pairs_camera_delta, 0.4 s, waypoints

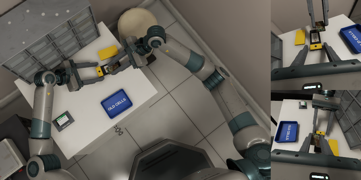R -99 -95 1244, -69 42 59, -39 -90 19, 33. L -170 -83 1297, 71 -16 68, 39 90 -19, 64. Base. Camera 1269, 0 -21 -98

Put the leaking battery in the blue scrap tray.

R: position x=+20 y=+78 z=-17 rotation rx=-0.3 ry=-0.1 rz=-0.3 grip=-5 | L: position x=-30 y=+1 z=-41 rotation rx=-0.2 ry=-0.2 rz=-0.1 grip=+2 | base forward=+0 left=-1 turn_left=+0.0
